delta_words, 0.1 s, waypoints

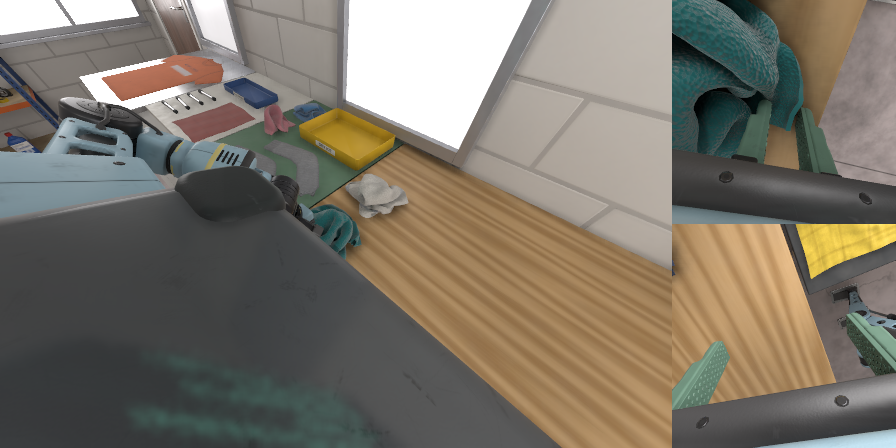R 510 301 -260, 0 100 0, -82 0 -58, 110. L -108 559 365, 6 100 6, -71 9 -70, 24. Base. Head 45 52. Camera 1373, 0 79 62, 100 0 0

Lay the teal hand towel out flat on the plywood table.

R right 0 tipaway 0 L right 1 down 2 away 2 tipaway 0 close 4 B500500500 E500500
